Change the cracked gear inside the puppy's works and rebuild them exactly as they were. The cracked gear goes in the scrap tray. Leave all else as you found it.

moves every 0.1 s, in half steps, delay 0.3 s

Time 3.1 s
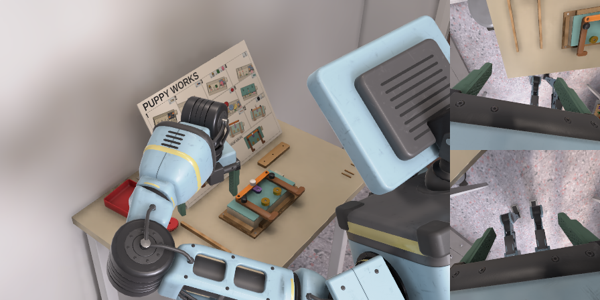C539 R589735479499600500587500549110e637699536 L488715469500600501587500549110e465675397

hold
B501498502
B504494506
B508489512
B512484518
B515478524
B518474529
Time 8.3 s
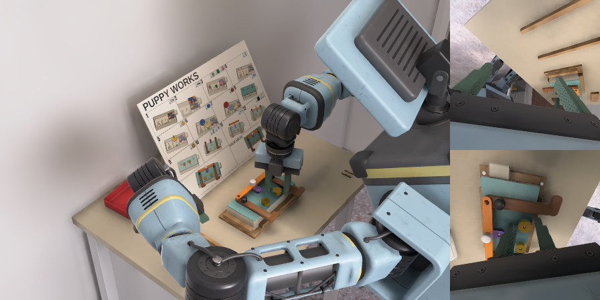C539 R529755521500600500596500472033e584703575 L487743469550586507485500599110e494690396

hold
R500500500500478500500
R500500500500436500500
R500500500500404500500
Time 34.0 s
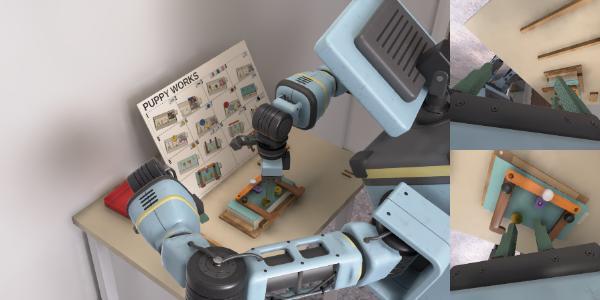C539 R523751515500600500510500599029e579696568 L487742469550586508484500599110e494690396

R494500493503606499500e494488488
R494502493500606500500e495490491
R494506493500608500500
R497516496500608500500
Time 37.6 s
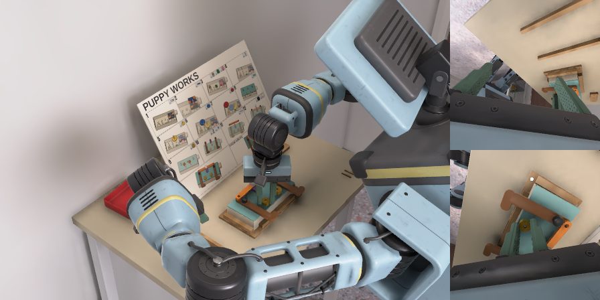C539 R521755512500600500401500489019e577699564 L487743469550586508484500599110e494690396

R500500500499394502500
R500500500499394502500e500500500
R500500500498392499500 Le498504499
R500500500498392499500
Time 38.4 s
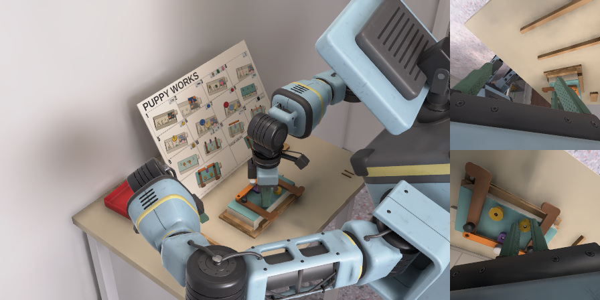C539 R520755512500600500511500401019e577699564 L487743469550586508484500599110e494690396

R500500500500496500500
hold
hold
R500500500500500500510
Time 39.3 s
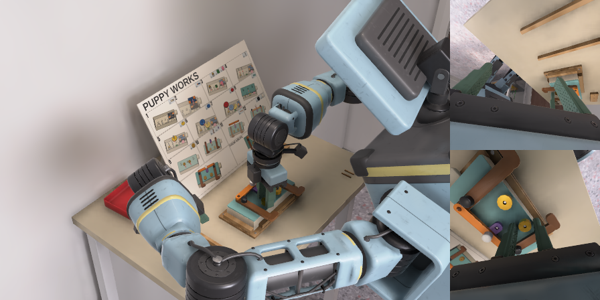C539 R520755512500600500547500412026e577700564 L487743469549587508484500599110e494690396

R500496500500582500500
R500496500500602500500e498496499
R500498500501606498500
R500496500503606499500
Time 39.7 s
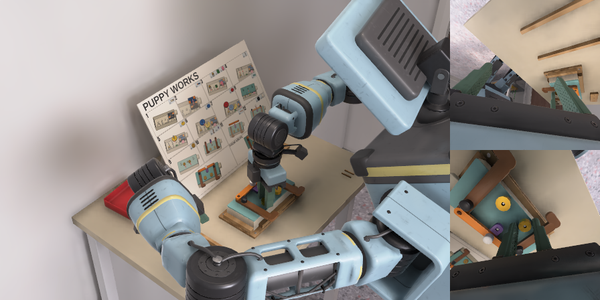C539 R520755512500600500535500406026e577700564 L487743469549587508484500599110e494690396

R501496498502606501500e502494501
R501498498502606501500
R499500502500606500500
R500502500500606500500e498500499
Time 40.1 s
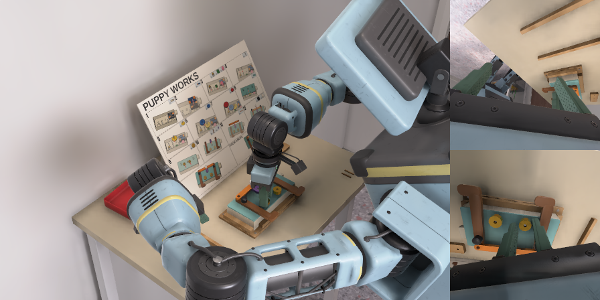C539 R520754512500600500470500405026e577700564 L487743469549587508484500599110e494690396

R500500500500606500500
R500498500500606500500 L500498500
R500500500501606498500e502496501
R500500500501608498500
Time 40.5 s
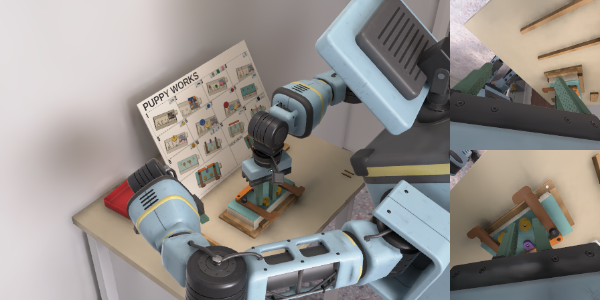C539 R520754512500600500407500463026e577699564 L487743469549587508484500599110e494690396

R500500500502606501500
R500500500502606501500e500498500
R500500500500606500500
R500500500500606500500
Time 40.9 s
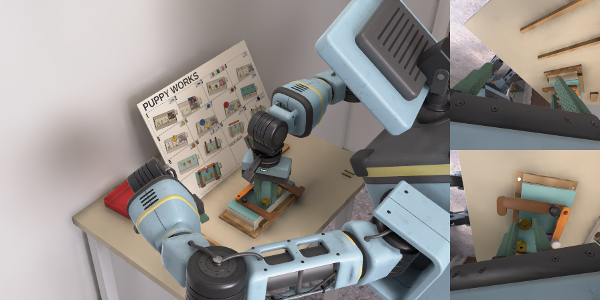C539 R520753512500600500408500540026e577699564 L487743469549587508484500599110e494690396

R502502501500606500500e498498499
R500500500500606500500
R500498500500606500500
R500500500501606498500e502498501
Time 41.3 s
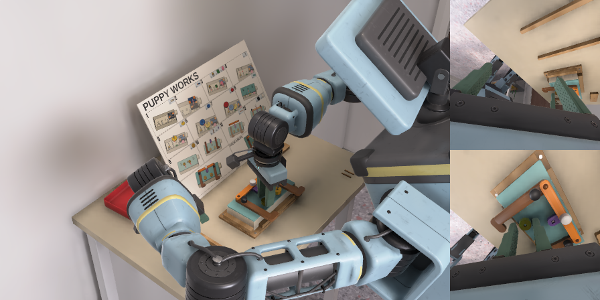C539 R520753512500600500463500593026e577699564 L487743469549587508484500599110e494690396

R500502500501606498500
R500502500500606500500
R500502500502606501500e500498500
R500504500502606501500
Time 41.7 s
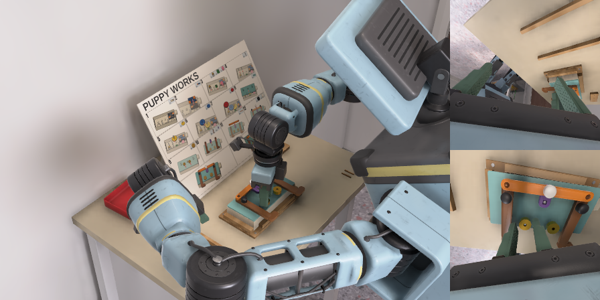C539 R521753512500600500539500592026e577699564 L487743469549587508484500599110e494690396

R500504500500606500500
R500504500500606500500e500500500
R500502500500598500500
R500502500500564500500
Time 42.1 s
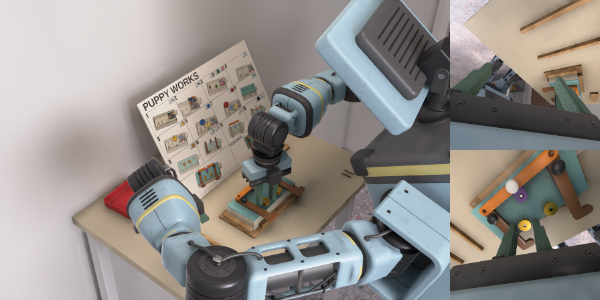C539 R520754512500600500593500537026e577699564 L487743469549587508484500599110e494690396

R500502500
hold
R500500500500500500484
R500500500
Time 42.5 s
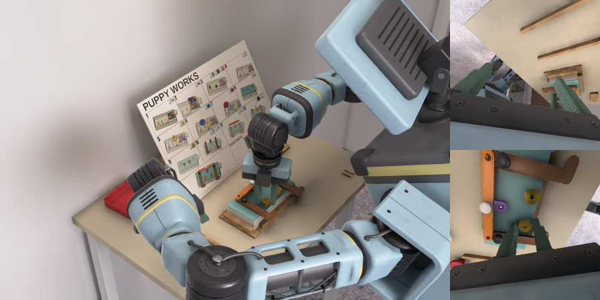C539 R521755512500600500596500473026e577699564 L487743469549587508484500599110e494690396

hold
hold
R500500500500492500500
R500500500500456500500
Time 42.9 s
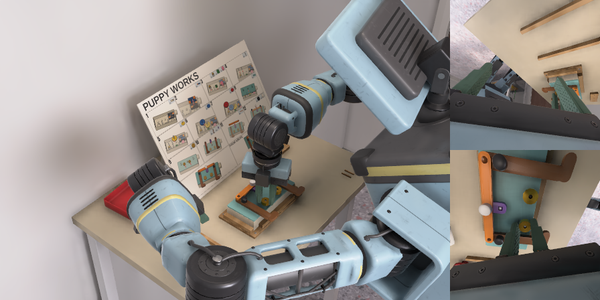C539 R520755512500600499596500471020e577699564 L487743469549587508484500599110e494690396

R500500500500416500500e500496500
R500500500500398500500
R500500500500394500500
R500500500498394499500e500498500
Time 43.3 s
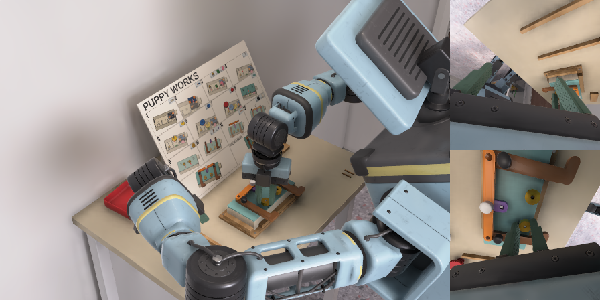C539 R520755512500600500599500484019e577699564 L487743469549587508484500599110e494690396

R501500498498394499500
R501500498497394501500
R500500500497394501500
R500500500498394499500e500498500
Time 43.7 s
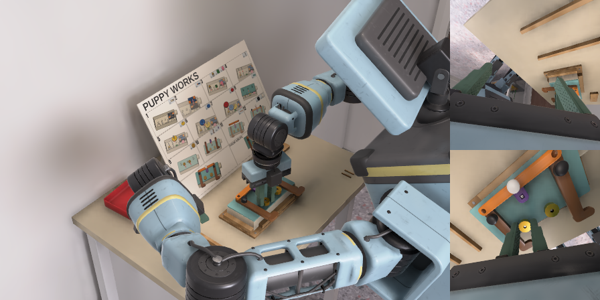C539 R520755512500600500582500557019e577699564 L487743469549587508484500599110e494690396

R500500500500394500500
R500500500499392502500
R500500500498392499500
R500500500498392499500e502496501
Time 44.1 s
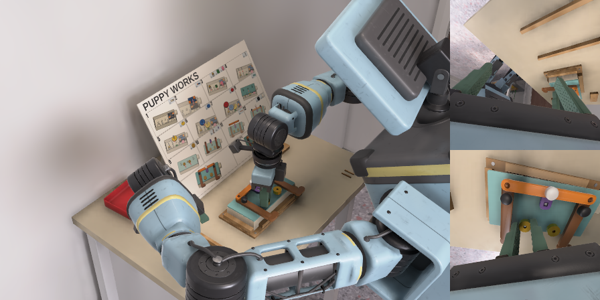C539 R520755512500600500518500598019e577699564 L487743469549587508484500599110e494690396

R500500500498394499500
R500500500498394499500
R500500500499394502500
R500500500499394502500e501498503
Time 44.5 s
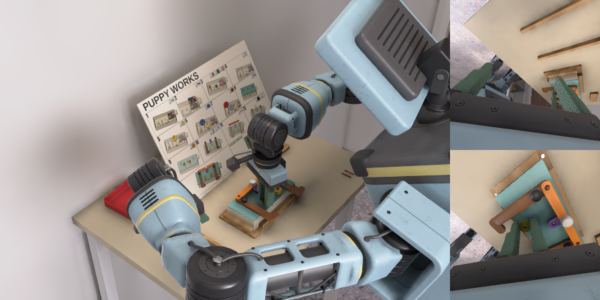C539 R521755512500600500443500582019e577700564 L487743469549587508484500599110e494690396

R500500500498394499500
R500500500500394500500
R500500500500392500500
R500500500498394499500e500496500
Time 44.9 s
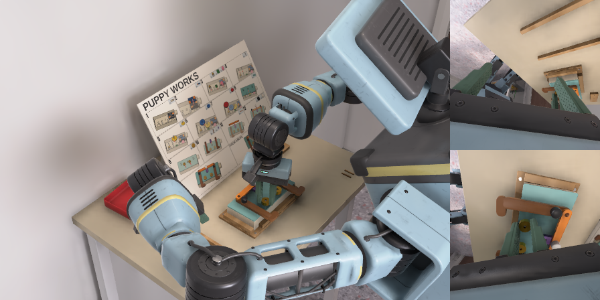C539 R521755512500600500402500518019e577700564 L487743469549587508484500599110e494690396

R500500500498394499500
R500500500500394500500
R500500500500392500500
R500500500498394499500e500496500
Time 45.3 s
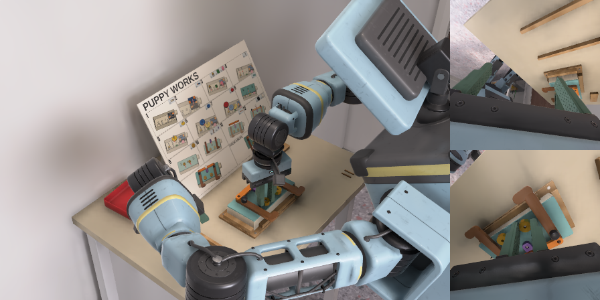C539 R521755512500600500413500451019e577700564 L487743469549587508484500599110e494690396

R500500500498394499500
R500500500497394501500
R500500500497400501500
R500500500498438499500
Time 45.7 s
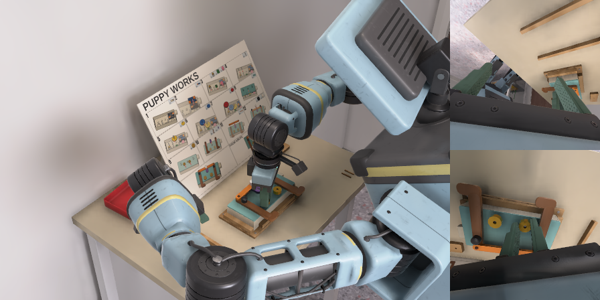C539 R521755512500600500482500402019e577700564 L487743469549587508484500599110e494690396

R500500500500476500500
hold
hold
R500500500500502500510
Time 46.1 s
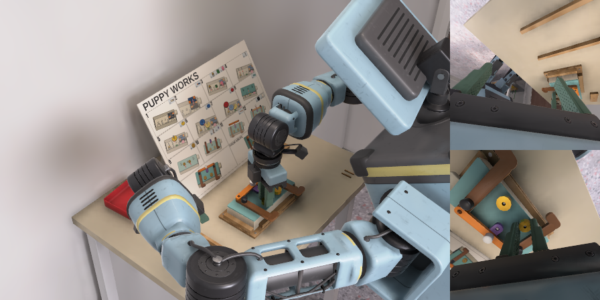C539 R521755512500600500546500411019e577700564 L487743469549587508484500599110e494690396

R500500500500502500507
hold
hold
hold
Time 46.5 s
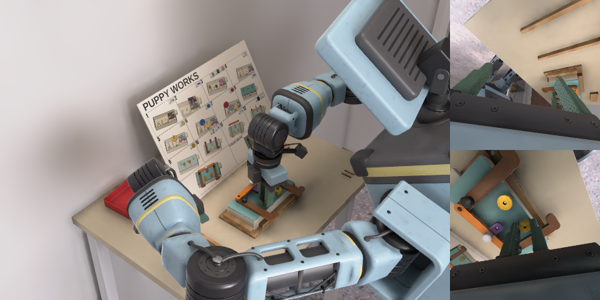C539 R521755512500600500547500412019e577700564 L487743469549587508484500599110e494690396

hold
R500500500500506500500
R500498500500542500500e500492500
R500496500500582500500
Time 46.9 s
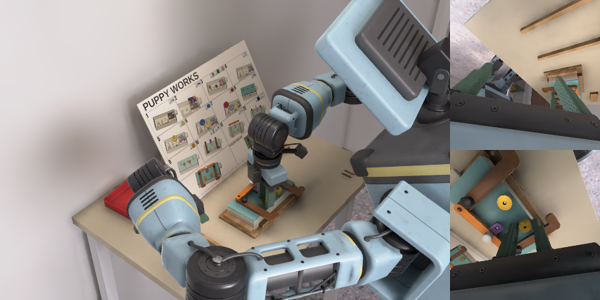C539 R521755512500600500547500412026e577700564 L487743469549587508484500599110e494690396

R500496500500604500500
R500498500500606500500e498496499
R500496500500608500500
R500496500501608498500
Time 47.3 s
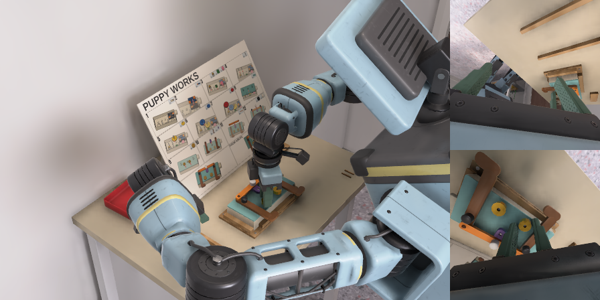C539 R521754512500600500519500402026e577699564 L487743469549587508484500599110e494690396

R500498500501606498500e499496497
R500500500502606501500
R500500500502606501500
R500500500500608500500e498500499
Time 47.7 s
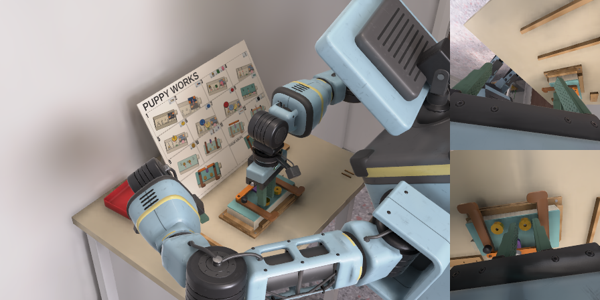C539 R521753512500600500435500424026e577699565 L487743469549587508484500599110e494690396

R500500500500608500500
R500500500501606498500
R500500500501606498500e499496497
R500500500500604500500
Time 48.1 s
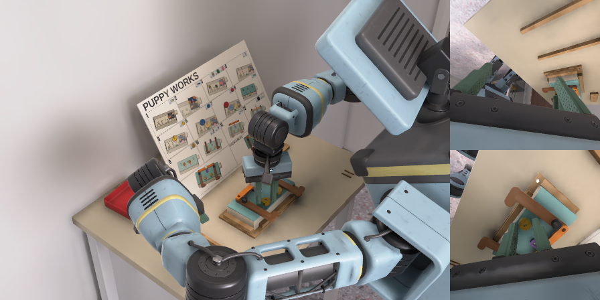C539 R520753512500600500400500492026e577699564 L487743469549587508484500599110e494690396

R500500500502604501500
R500500500500606500500e498498499
R500500500500608500500
R500500500500606500500
